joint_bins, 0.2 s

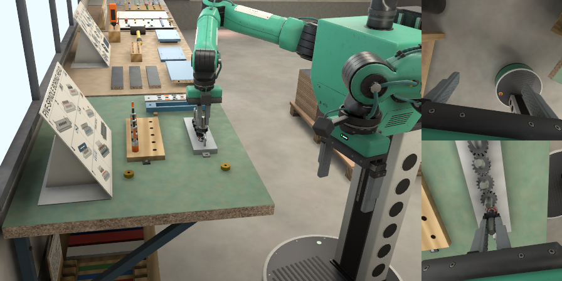R joints 105 56 -113 122 -89 77 -12, 484 -256 90, 0 -1 -100, -97 24 0, 13. L joints -26 119 29 107 115 -83 29, 508 430 258, 0 0 -100, 0 -100 0, 110. Torso joints 620. Base. Camera 1014 911 675, -39 -80 -46, -91 42 4

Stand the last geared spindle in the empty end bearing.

125 128 127 128 125 126 129 0 128 128 128 128 128 128 128 255 128 128 128 128
